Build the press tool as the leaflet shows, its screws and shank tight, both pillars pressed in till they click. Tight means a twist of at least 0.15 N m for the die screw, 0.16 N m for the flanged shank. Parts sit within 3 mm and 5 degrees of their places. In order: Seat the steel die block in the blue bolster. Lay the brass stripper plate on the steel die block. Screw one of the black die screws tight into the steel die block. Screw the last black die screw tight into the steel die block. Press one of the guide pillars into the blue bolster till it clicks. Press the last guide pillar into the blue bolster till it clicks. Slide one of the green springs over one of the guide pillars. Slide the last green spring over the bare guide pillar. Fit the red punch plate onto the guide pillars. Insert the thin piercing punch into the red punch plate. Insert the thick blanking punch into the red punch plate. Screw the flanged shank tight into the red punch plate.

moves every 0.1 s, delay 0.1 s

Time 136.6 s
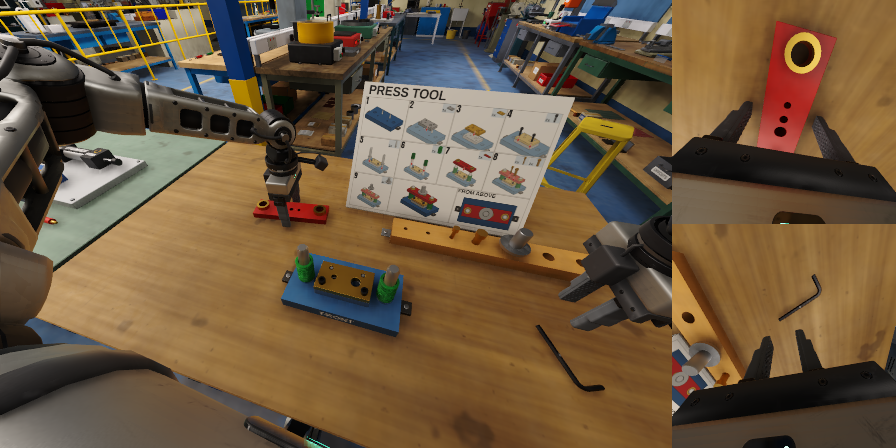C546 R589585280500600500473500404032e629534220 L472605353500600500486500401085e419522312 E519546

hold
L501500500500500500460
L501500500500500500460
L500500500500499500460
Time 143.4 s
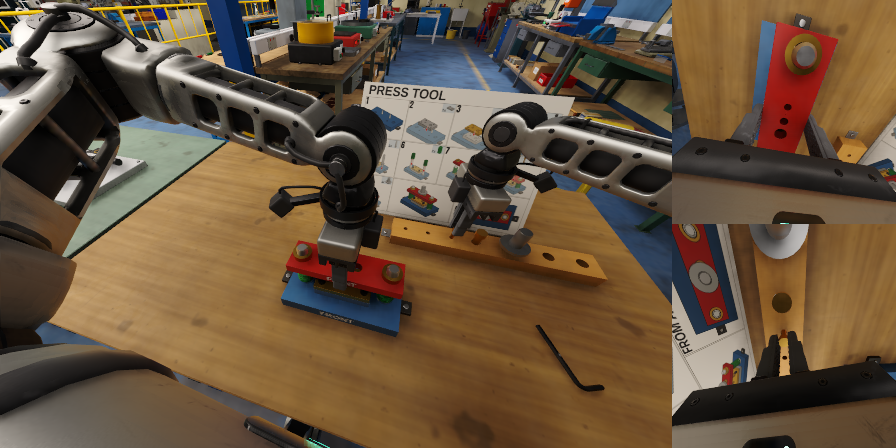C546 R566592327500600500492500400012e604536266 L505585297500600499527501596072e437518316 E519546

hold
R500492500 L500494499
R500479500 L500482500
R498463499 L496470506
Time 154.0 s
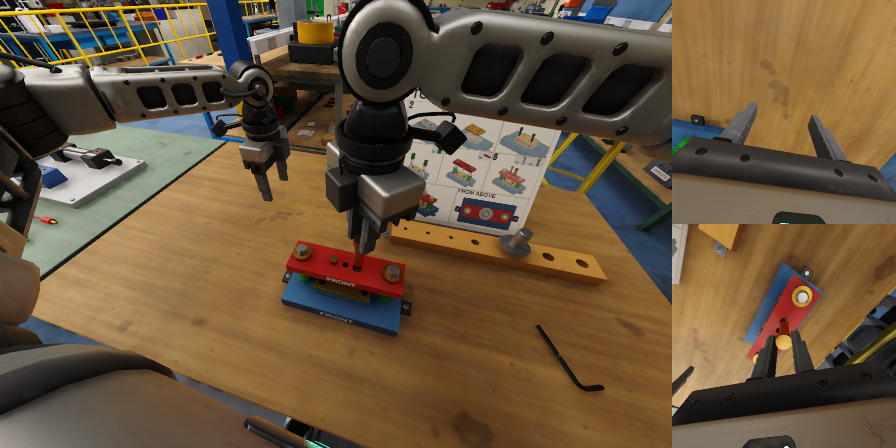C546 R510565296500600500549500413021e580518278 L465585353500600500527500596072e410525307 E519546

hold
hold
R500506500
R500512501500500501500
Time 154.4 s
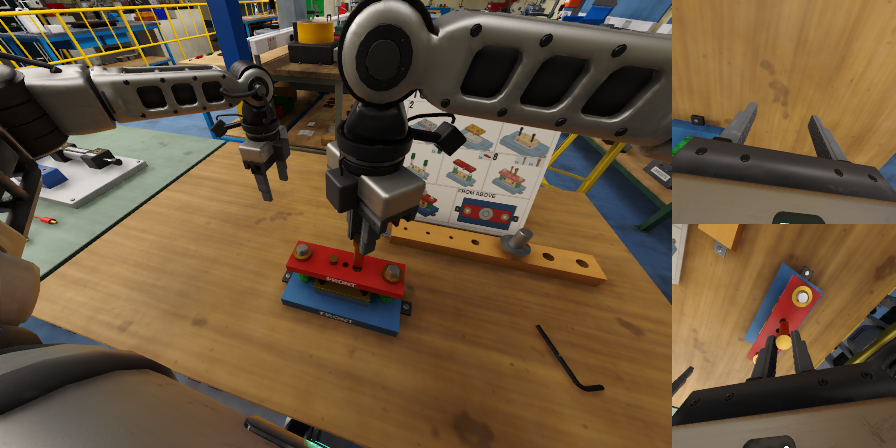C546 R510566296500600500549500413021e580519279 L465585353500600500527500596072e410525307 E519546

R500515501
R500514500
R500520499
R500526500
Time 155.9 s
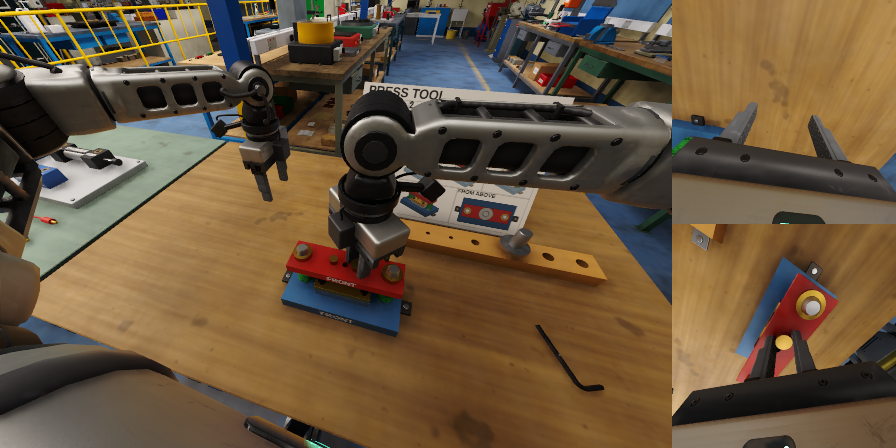C546 R510581296499600501549501413031e581526279 L465585353500600500527500596072e410525307 E519546

R501499499
R501488500
R505475501500499500516
R523472506500494500500
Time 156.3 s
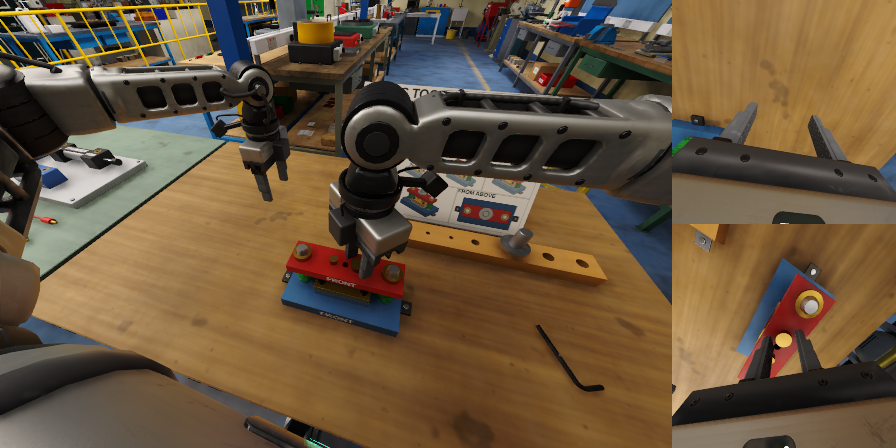C546 R511576296499600500549501413048e582524279 L465585353500600500527500596072e410525307 E519546

R543477512500488500500
R556488515500485500500
R560498516500484499500
R560503516500484499500
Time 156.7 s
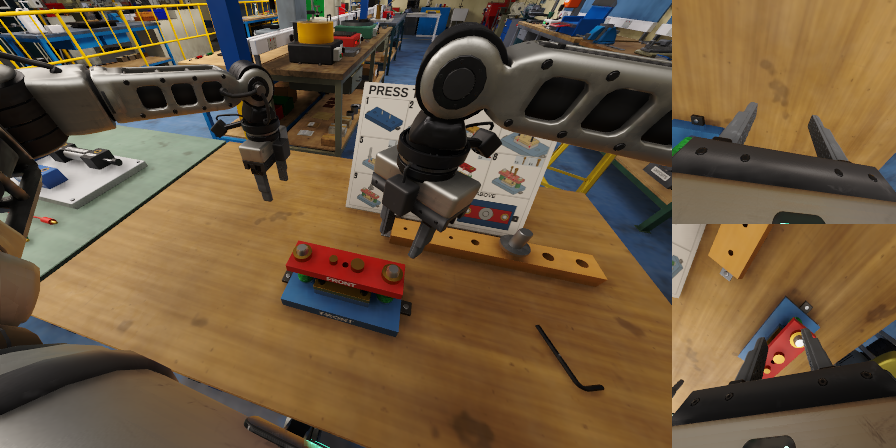C546 R529570301499600500563501422048e593523273 L465585353500600500527500596072e410525307 E519546

R560504516500484500500e533505474
R561504516500483500500
R561503516500483499500
R560504516500484499500
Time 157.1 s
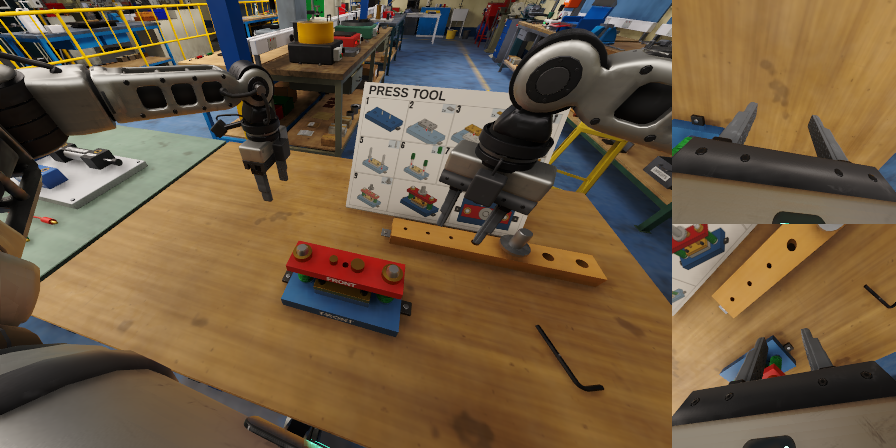C546 R558572309499600500582501442048e610527260 L465585353500600500527500596072e410525307 E519546

R560504516500484499500
R560505516500483499500
R558507516501484499500e510501486
R549513513501486500500
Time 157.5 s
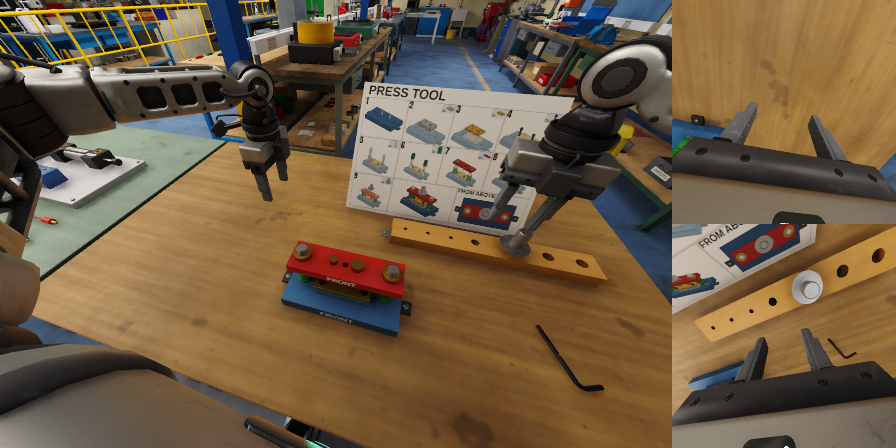C546 R581573315500600499592500460048e615529254 L465585353500600500527500596072e410525307 E519546

R537516510500489500500
R522516506500494499500
R509512503
R501507500
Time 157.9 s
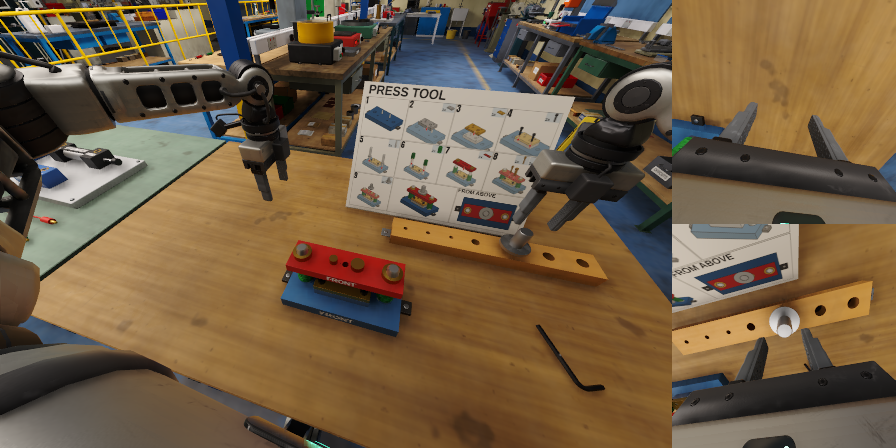C546 R594579319500600500596500472048e617531251 L465585353500600500527500596072e410525307 E519546

R500504500500499500500
R500502500
R500501500500500500500
hold
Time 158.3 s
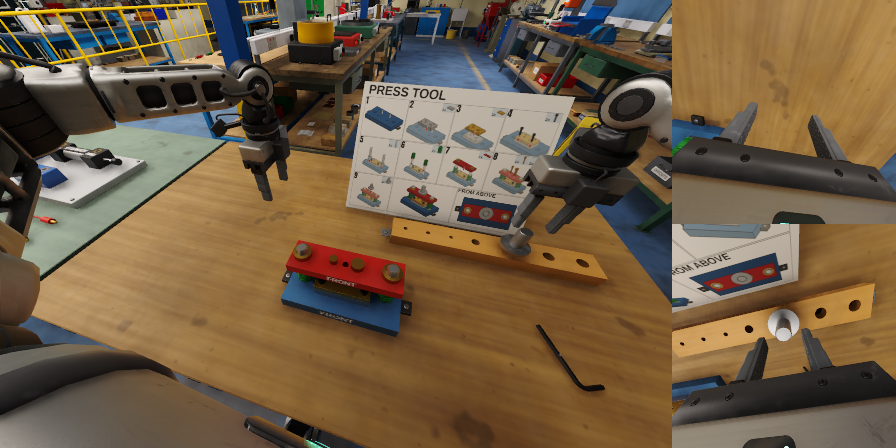C546 R595581319500600500596500473048e617532251 L465585353500600500527500596072e410525307 E519546

hold
hold
R499515500
R499530501
R499531500
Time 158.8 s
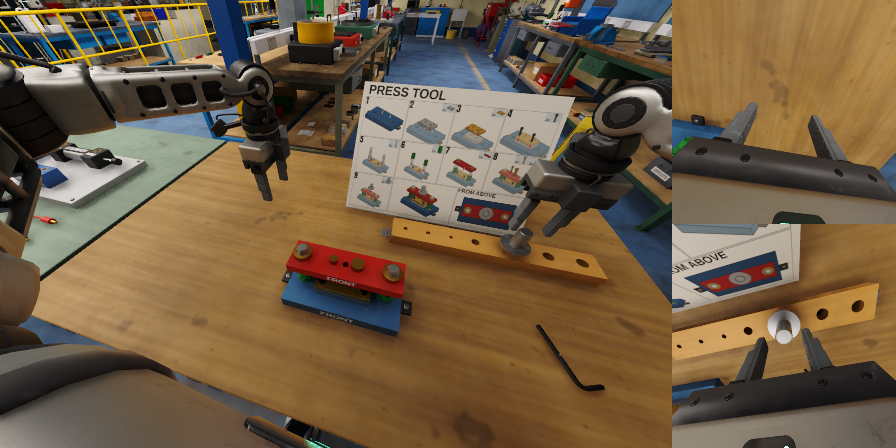C546 R594585319500600500596500473048e618533251 L465585353500600500527500596072e410525307 E519546

R500521500
R500511500
hold
hold
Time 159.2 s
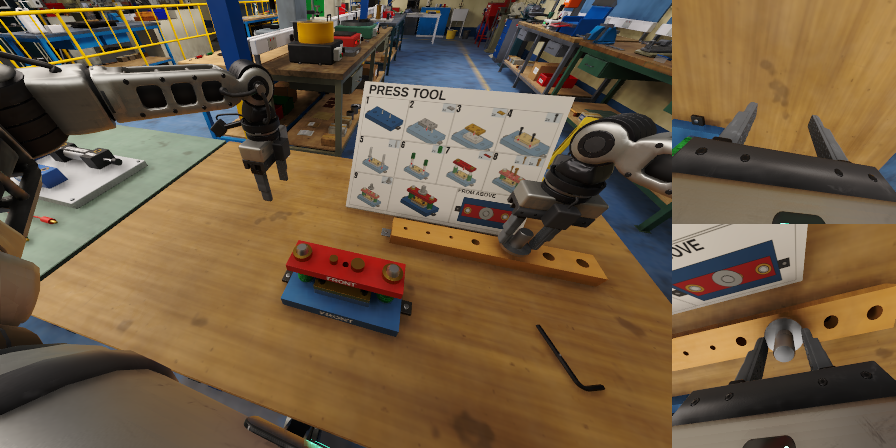C546 R594593319500600500596500473048e617537251 L465585353500600500527500596072e410525307 E519546

R500500500500499500460
R500500500500499500460
R500500500500500500461
hold
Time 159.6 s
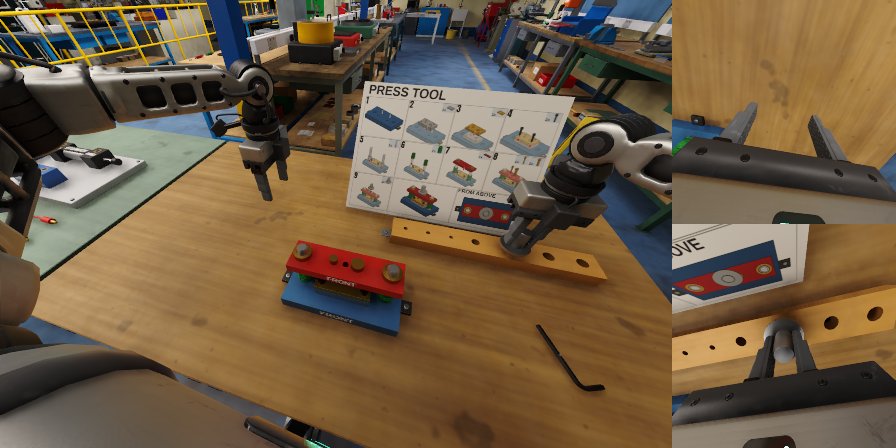C546 R594593319500600500596500474024e617537251 L465585353500600500527500596072e410525307 E519546

hold
hold
R500487500
R497473499500499500500
R486460497501495500500e499481501 Le500499500
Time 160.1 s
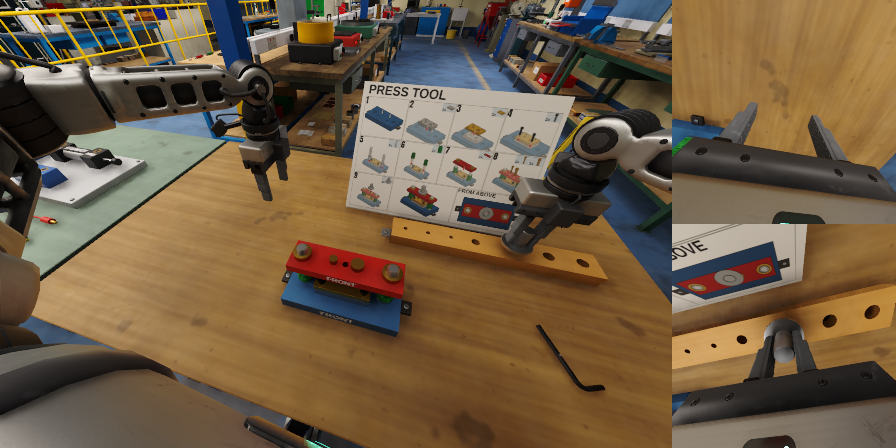C546 R594588319500600500596500474024e617535251 L465585353500600500527500596072e410525307 E519546

R472456494500489500500e497480504
R458464491500484500500e494484508
R448476488500480500500e491490512
R443486486500478500500e488493515
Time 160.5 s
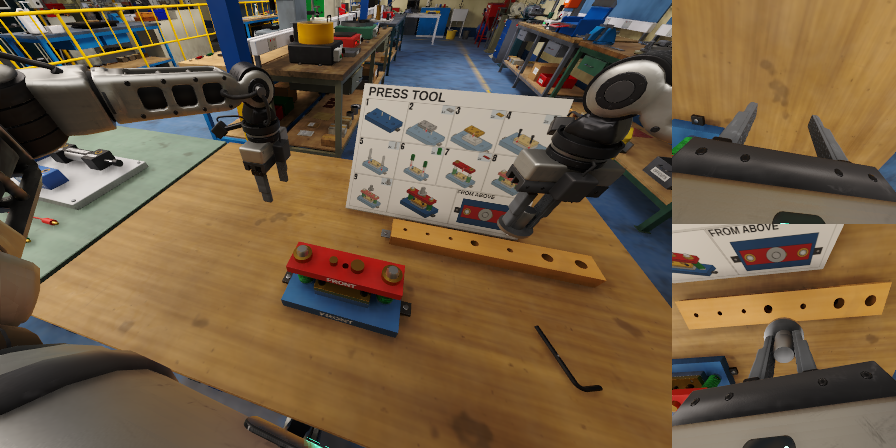C546 R578575315500600500600500495024e615529254 L465586353500600500527500596072e410525307 E519546

R442488487500477500500e484493519
R441490486499477500500e481493521
R441491486500477501500e478495523
R442491486500477501500e474494524
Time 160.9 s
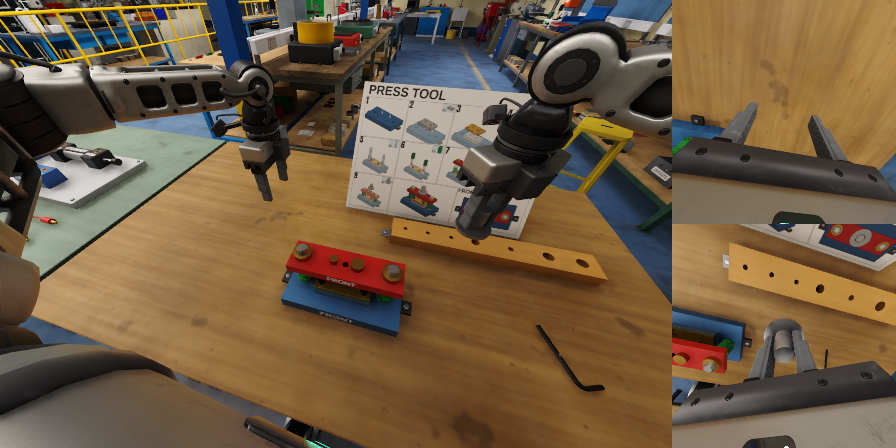C546 R553570309500600500596500529024e607526263 L465585353500600500527500596072e410525307 E519546

R442491486500477500500e470493525
R441491486500477500500e466493525
R441491487500477500500e462491524
R442493486500477500500
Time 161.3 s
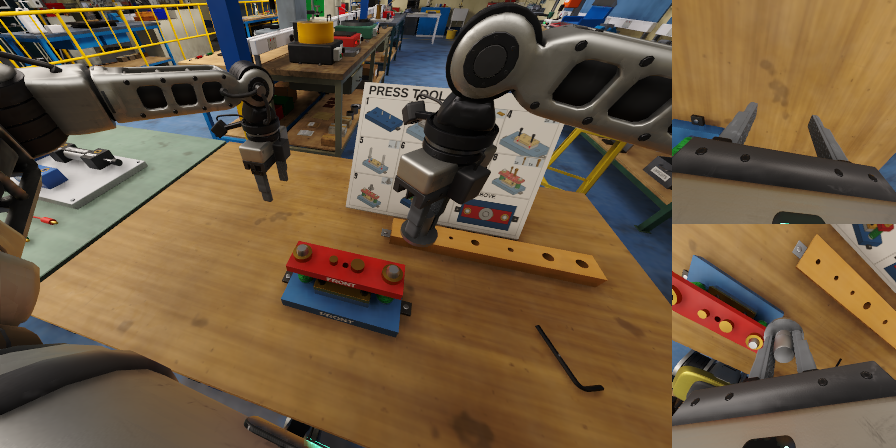C546 R528566303500600500580500560024e592523273 L465585353500600500527500596072e410525307 E519546

R444495487500478501500
R453502489500481501500
R465508491500486500500
R480510495500492500500
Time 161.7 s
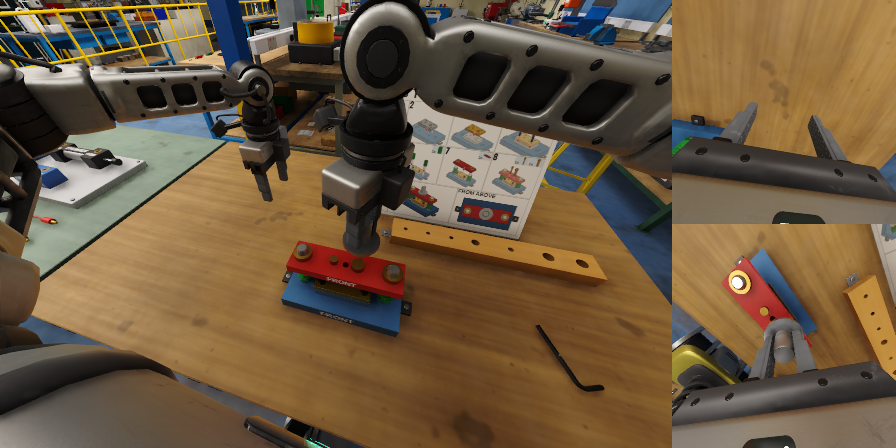C546 R509566298500600500562500579024e579522279 L465585353500600500527500596072e410525307 E519546

R492509498
R498507500
hold
R500501500
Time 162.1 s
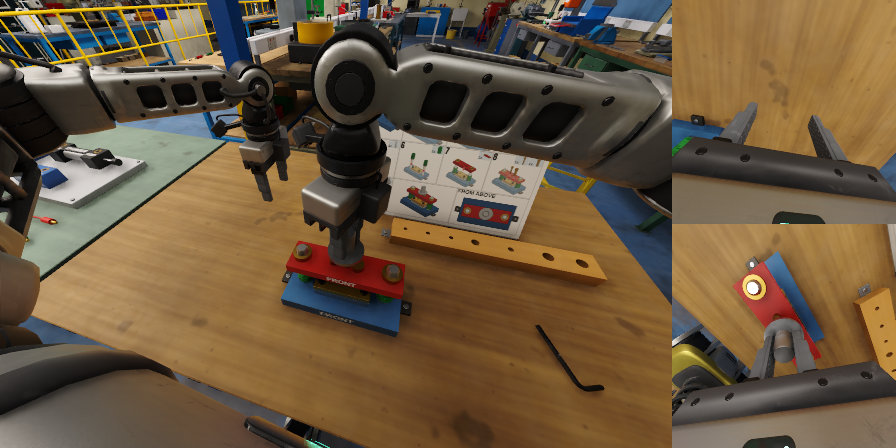C546 R505570297500600500558500581024e575524281 L465585353500600500527500596072e410525307 E519546

hold
hold
hold
hold
R501506500
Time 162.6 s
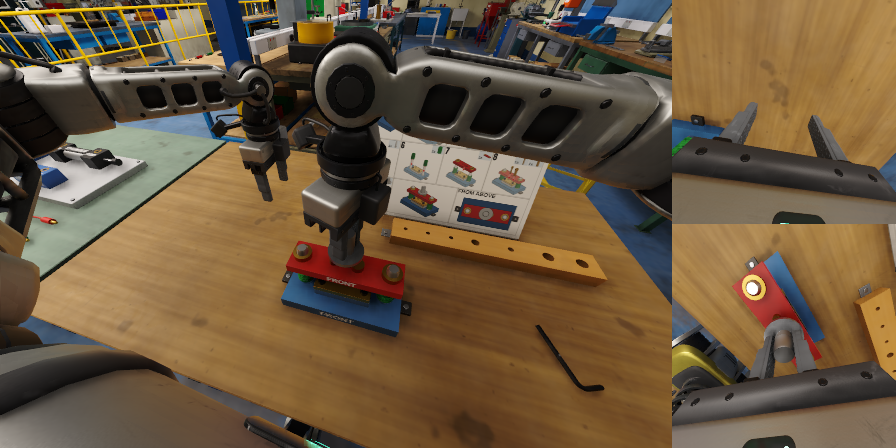C546 R505570297500600500558500581024e575525281 L465585353500600500527500596072e410525307 E519546

R501512500
R501512499
R500508500499504500500
R500504500500525500500e500499500
